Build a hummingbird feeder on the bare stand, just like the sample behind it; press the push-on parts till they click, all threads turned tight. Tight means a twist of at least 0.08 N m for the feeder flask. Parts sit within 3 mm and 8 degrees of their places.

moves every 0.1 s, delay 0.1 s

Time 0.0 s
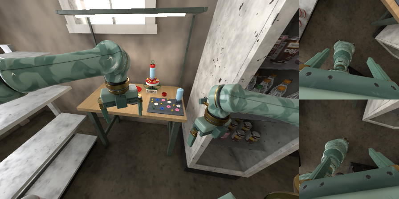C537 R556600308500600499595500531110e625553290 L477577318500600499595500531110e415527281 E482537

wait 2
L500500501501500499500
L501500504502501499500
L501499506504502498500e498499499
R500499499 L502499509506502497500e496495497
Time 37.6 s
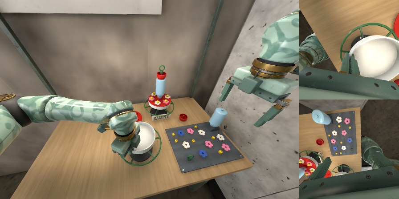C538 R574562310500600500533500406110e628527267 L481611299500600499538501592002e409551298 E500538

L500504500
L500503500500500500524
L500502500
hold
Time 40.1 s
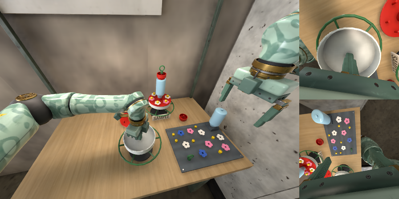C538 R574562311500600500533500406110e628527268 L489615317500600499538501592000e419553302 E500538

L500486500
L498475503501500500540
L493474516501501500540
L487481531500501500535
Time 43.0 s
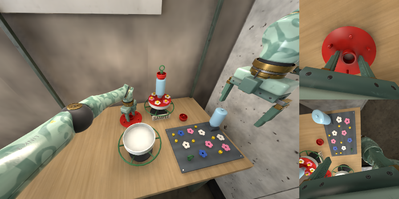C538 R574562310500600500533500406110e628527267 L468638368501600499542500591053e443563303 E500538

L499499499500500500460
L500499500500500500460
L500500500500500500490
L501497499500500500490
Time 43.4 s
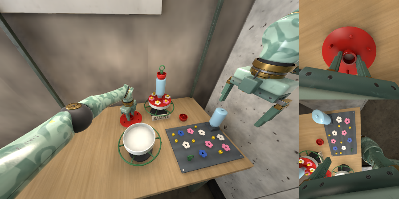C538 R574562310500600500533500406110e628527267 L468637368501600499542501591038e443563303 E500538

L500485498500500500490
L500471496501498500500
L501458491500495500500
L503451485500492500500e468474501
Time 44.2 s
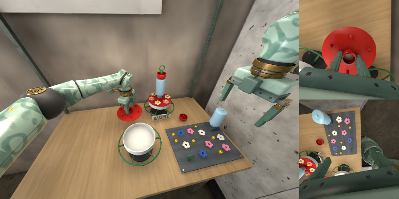C538 R574562310500600500533500406110e628527267 L470611360500600500528500596038e425547304 E500538

L509468455499488500500
L510479449499488500500
L511490444499489500500
L511496444499489499500
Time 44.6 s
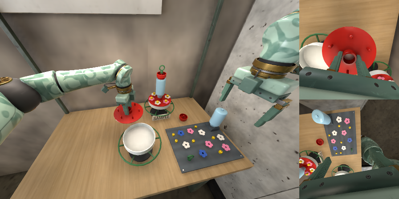C538 R574562310500600500533500406110e628527267 L473597343500600501511499599038e414540300 E500538

L511500447499489499500e489510496
L509503454499491500500
L507508466499494500500
L505511477499496500500
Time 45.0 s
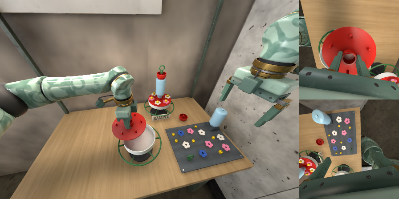C538 R574562310500600500533500406110e628527267 L478597321500600501497499600038e409543298 E500538

L503508488
L501502496499499500500
hold
hold
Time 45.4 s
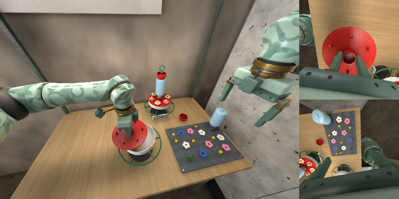C538 R574562310500600500533500406110e628527267 L479600315500600499493501600038e409545298 E500538

L510502500
L520505501
L524506501
L521506501
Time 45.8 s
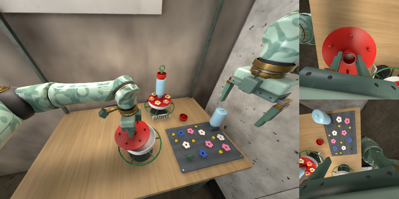C538 R574562310500600500533500406110e628527267 L483601315500600499493501600038e413546300 E500538

L513506500
L504507500
L500507500
L499506500
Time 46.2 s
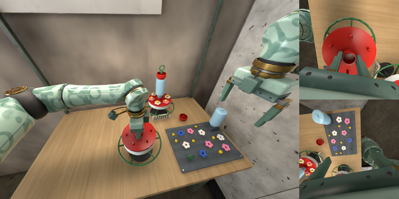C538 R574562310500600500533500406110e628527267 L489604316500600499493501600038e418548302 E500538

L500506499
L500505499
L500503499
hold
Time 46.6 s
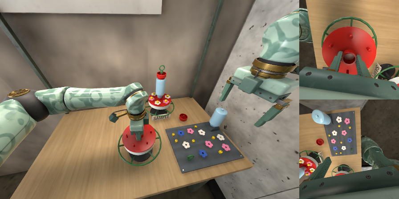C538 R574562310500600500533500406110e628527267 L489607316500600499492501600038e418549302 E500538

hold
L500504500
L500507500
L500511501
L500513501
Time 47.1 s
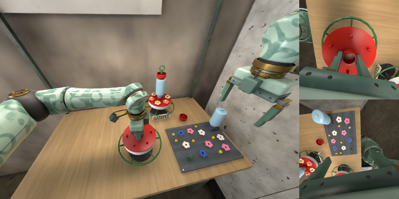C538 R574562310500600500533500406110e628527268 L489607316501600499492501600038e418549302 E500538

L500513501
hold
L500513501499500500500
L500512501
L500508500
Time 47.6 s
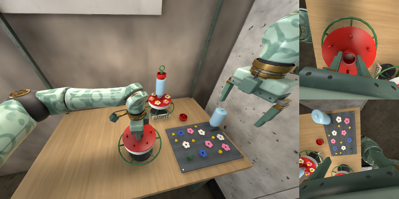C538 R574562311500600500533500406110e628527268 L489607317501600499493501600038e418550302 E500538

L500503500
L500500500500500500500
L501497499
hold
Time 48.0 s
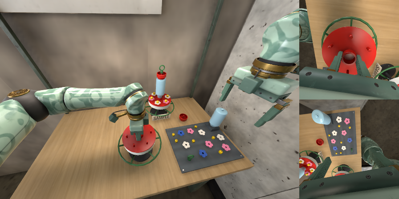C538 R574562310500600500533500406110e628527267 L489607316501600499493501600038e418549302 E500538

hold
hold
R496512501 L501498499500500500514
R491525503500500500460 L500497499
R488535506500500500460 L500486500
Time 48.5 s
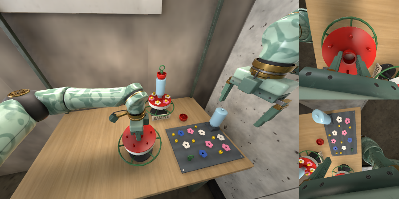C538 R573564311500600500533500406110e628527268 L489607316501600499493501600047e418549302 E500538

R485540507500500500460 L497475500500500500507
R484545507501500500477 L486469497500502500500
R482547508 L473468495500505500500
R482548508 L462470494500507500500e466483485
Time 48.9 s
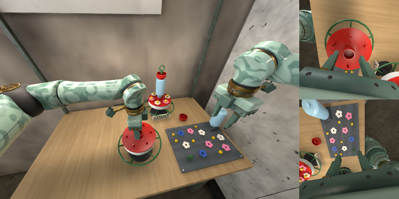C538 R567581313501600499533499406046e626534273 L487598315501600499494501600059e415544301 E500538

R482548508 L456473493500507501500e460484480
R483548508 L453477492500507501500e459485476
R483548508 L452478492500507501500e460487473
R483548508501501500500 L452478492499507501500
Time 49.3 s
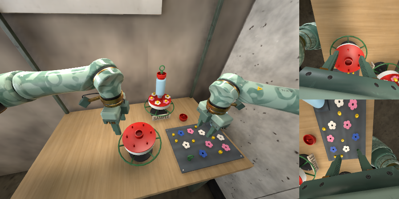C538 R560601317501600499533499405046e621544280 L469587313501600500504500600059e400537293 E500538

R483547508 L452478492499507501500
R486543507 L452478492500507500500
R489538505 L452479492500507500500
R493531503 L452479492500507501500
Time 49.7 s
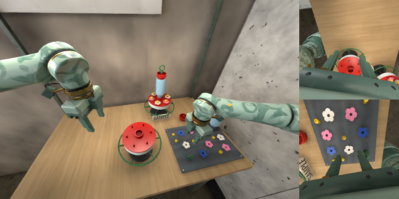C538 R553621320501600499532499405046e615554286 L450577309501600500514500599059e384532279 E500538

R497524501 L452479492499507501500
R499514501 L452478492499507501500
R500505500 L454479492500506501500
L461483493500505501500
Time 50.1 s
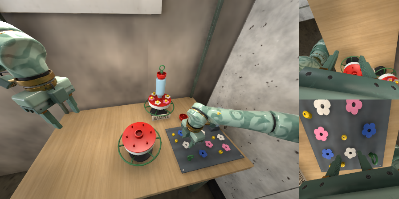C538 R551631321501600500532500405046e612559287 L432569307501600500523500597059e373530263 E500538

L469487495500504501500
L482492498500503501500
hold
hold
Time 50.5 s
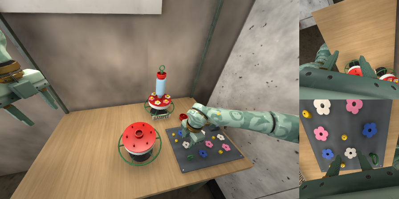C538 R551631321500600500532500405046e612559287 L417562304501600501531499595059e369530253 E500538

hold
R500506497
R499513495
R499516496
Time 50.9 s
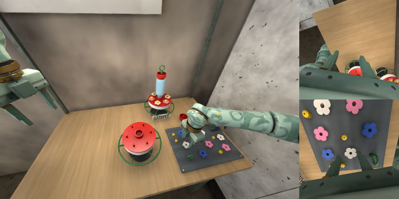C538 R551632321500600500532500405046e612560287 L417562304500600500531499595059e369530253 E500538

R500513498
R500508499
hold
hold
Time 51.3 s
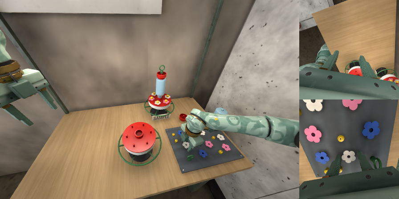C538 R551638319500600500532500405046e612563287 L417562304500600500531500595059e369530253 E500538

R500499500500500501460
R500499500500500501460
R500500499500500500460 L500499499
R500500499500500500490
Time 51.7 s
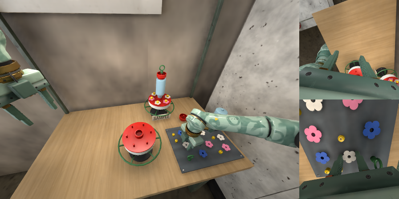C538 R551638320500600500531500405035e612563287 L417562304500600500531499595059e369530253 E500538

R500497500500500500490
R497486500500500500490
R492474501500499500500
R481466502500495500500
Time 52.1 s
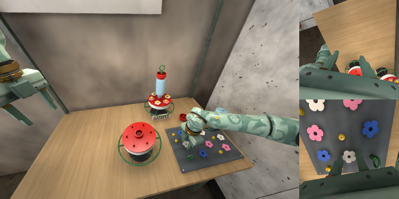C538 R550634320500600500532500405035e612562287 L416562304500600500531500595059e369530253 E500538

R469463503500492500500
R461462505500491499500
R458463505500490499500
R457464505499490500500
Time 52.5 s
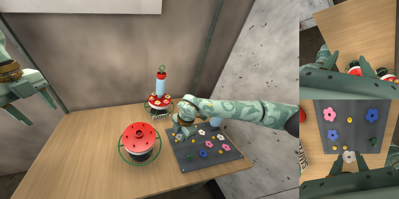C538 R537619321500600500542500409035e605554294 L416562304500600500531500595059e369530253 E500538

R456465505499490500500
R456464505500490500500
R456465504500490501500
R455465505500489501500
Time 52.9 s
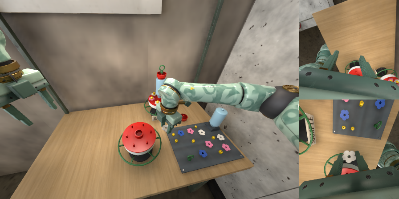C538 R518604323500600500556500417035e589545302 L416562304500600500531500595059e369530253 E500538

R454468505501489500500
R452474505501490500500
R450482505500490500500
R452495506500491501500
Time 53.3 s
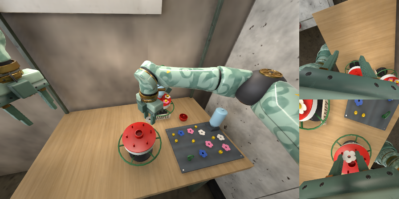C538 R498592325501600500568499426035e570536306 L416562304500600500531500595059e369530253 E500538

R458507506501492501500
R470515504501494501500
R482517502501496500500e481515499
R493512501e492512500
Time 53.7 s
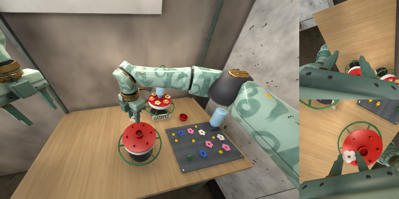C538 R482595327500600499575499434035e552536306 L417562304500600500531500595059e370530253 E500538

hold
hold
hold
R496505497499501501500
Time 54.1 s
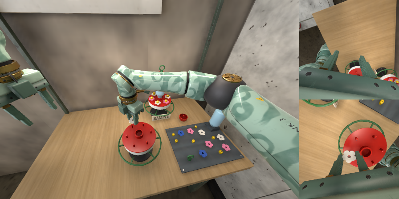C538 R481597327500600500576500435035e549539306 L416562304500600500531500595059e369530253 E500538

R493511494499501502500
R495511494
R498509497
R500507500
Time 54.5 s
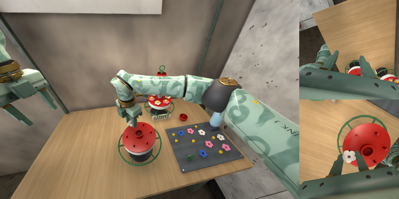C538 R479601326499600499575500434035e549542306 L416562304500600500531500595059e370530253 E500538

R501506501
R501506500
R501505499
R500503499
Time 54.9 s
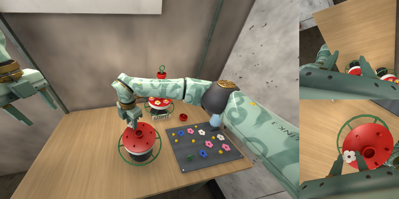C538 R479603326499600499575500434035e549544306 L416562304500600500531499595059e369530253 E500538

hold
hold
hold
R500505500
R500510500
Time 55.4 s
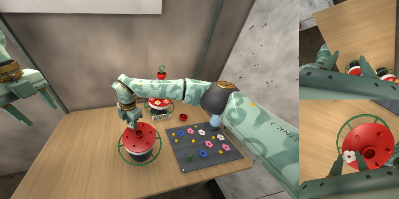C538 R479604326499600499575500434035e549544306 L416562304500600500531499595059e369530253 E500538

R500508500
R500503500500500500510
R500500499500500500509
hold
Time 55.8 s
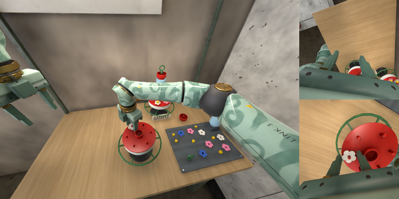C538 R479607326499600499575500434045e548546306 L416562304500600500531499595059e369530253 E500538

hold
R501497500
R501485500
R503473500500501500503
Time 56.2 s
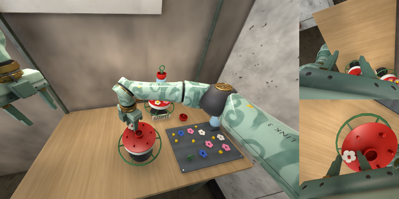C538 R479607326499600499575500434044e549546306 L416562304500600500531500595059e369530253 E500538

R517472502500504500500
R534480505500507500500
R547495508499508500500
R553508509499509500500
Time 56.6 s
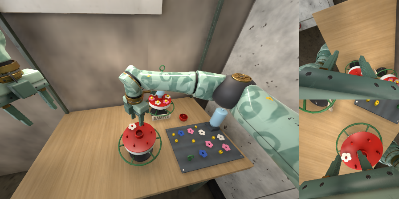C538 R489596328499600499570501429047e556539307 L416562304500600500531499595059e370530253 E500538

R554516509499509500500e549513497
R554517509500509499500e547514494
R554518509500509499500
R555519510500509499500
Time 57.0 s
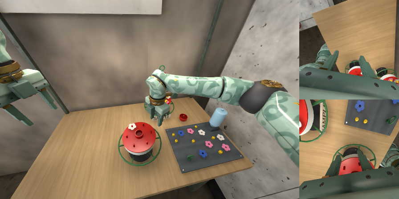C538 R511603332499600499560500420047e576543306 L416562304500600500531499595059e369530253 E500538

R554518510499509500500
R554518509499509500500
R554518508500509500500
R554518509500509499500
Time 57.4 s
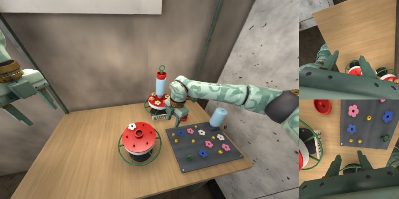C538 R534611336498600499549500413047e594547300 L416562304500600500531499595059e369530253 E500538

R553519509500508499500
R552520509500508499500
R545523507500508500500
R535527505500507500500
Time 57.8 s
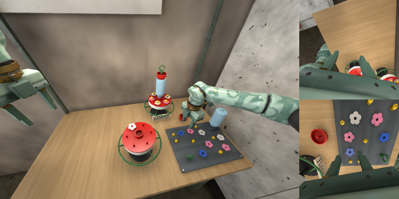C538 R556620341499600499538499408047e607551293 L416562304500600500531499595059e369530253 E500538

R520527503500505500500
R507525501500503499500
R501515500
hold
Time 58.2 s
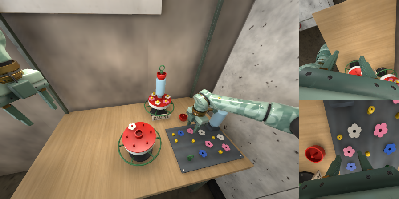C538 R563631342499600498532498405047e610556290 L416562304500600500531499595059e369530253 E500538

R500499500
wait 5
R500499500
hold
hold
hold
